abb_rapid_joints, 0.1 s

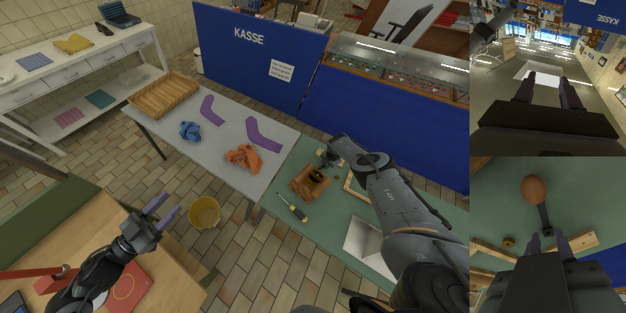R joints 58 50 -117 26 -40 17 -7, 410 -734 30, 0 -25 -97, 100 4 -1, 34. L joints 3 62 -30 132 -6 14 53, 410 86 431, 42 -90 9, 91 42 0, 48. Torso joints 578. Base. Camera 222 -29 877, 48 -22 -85, -42 -91 0
T_ROB_R: MoveAbsJ [57.5,50.2,-116.6,25.6,-40.5,17.1,-6.7], vmax, fine, tool0;
T_ROB_R: g_MoveTo 33.8;
T_ROB_L: MoveAbsJ [2.8,62.1,-29.5,132.3,-6.4,14.2,52.6], vmax, fine, tool0;
T_ROB_L: g_MoveTo 47.8;
Set_torso [578.4];
Set_base [0.0,0.0,0.0];

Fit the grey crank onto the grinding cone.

T_ROB_R: MoveAbsJ [53.5,44.5,-120.3,15.3,-37.4,24.1,-4.1], vmax, fine, tool0;
T_ROB_L: MoveAbsJ [2.8,62.1,-29.5,132.3,-6.4,14.3,52.6], vmax, fine, tool0;
Set_base [-0.1,0.0,0.0];
